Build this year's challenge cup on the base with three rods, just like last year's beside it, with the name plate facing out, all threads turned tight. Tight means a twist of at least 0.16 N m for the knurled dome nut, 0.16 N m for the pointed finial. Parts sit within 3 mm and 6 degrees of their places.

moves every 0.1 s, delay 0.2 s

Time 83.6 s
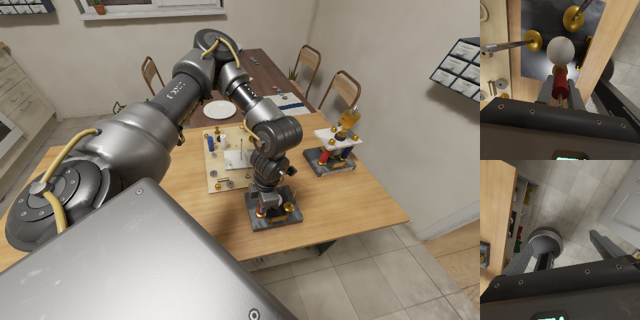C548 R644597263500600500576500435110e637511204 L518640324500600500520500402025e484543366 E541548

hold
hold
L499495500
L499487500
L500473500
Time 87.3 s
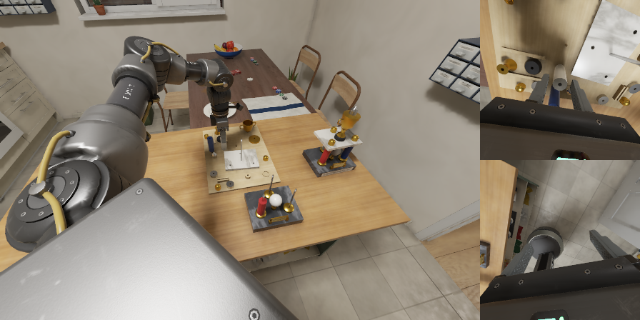C548 R644597263500600500576500435110e637512204 L480645411500600500519500402042e443549370 E541548

L500503500
L500500500
L500500500500500500493
hold
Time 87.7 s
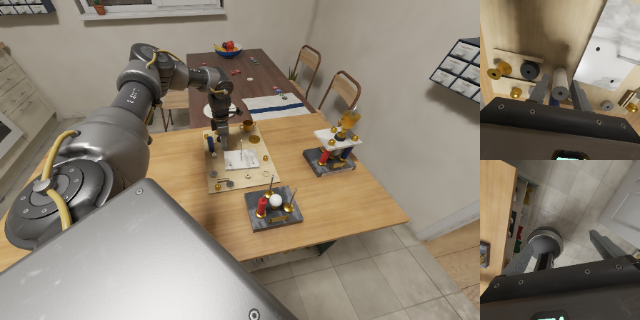C548 R644597263500600500576500435110e637512204 L480649411500600500520500402042e443551371 E541548

hold
L500499500500500500493
hold
L500500499500500500493
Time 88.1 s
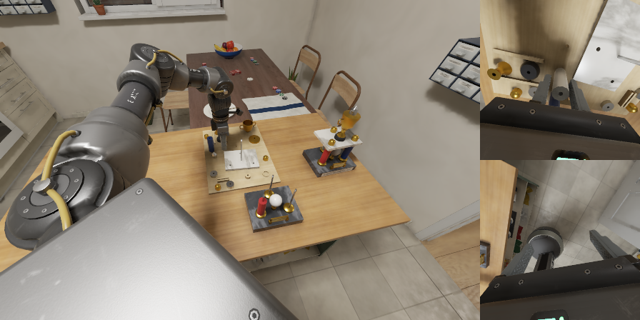C548 R644597263500600500576500435110e637512204 L480649411500600500520500402028e443551370 E541548

hold
L500500500
L500500500
L500500500500500500493
